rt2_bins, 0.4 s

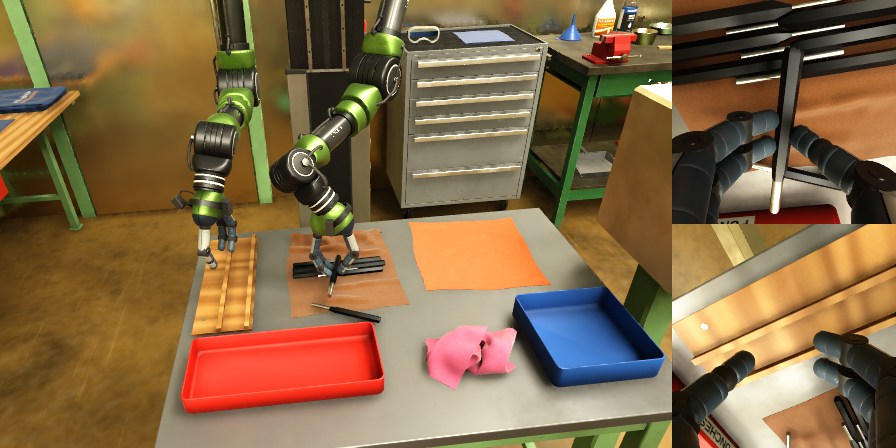R 558 -214 953, 0 1 -100, -97 23 0, 44, tips 0 -31 146, 12 30 147, -12 30 147. L 549 27 903, 9 2 -100, 9 100 2, 8, tips 0 12 145, 12 -12 146, -12 -13 147. Base. Camera 1395 76 1560, -84 -4 -54, -3 100 -4

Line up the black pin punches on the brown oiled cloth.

0 128 128 128 128 128 128 166 128 128 128 128 128 128 128 128 128 117 120 127 121 118 185 255 128 128 128 128 128 128 128 128 128 128 128 128
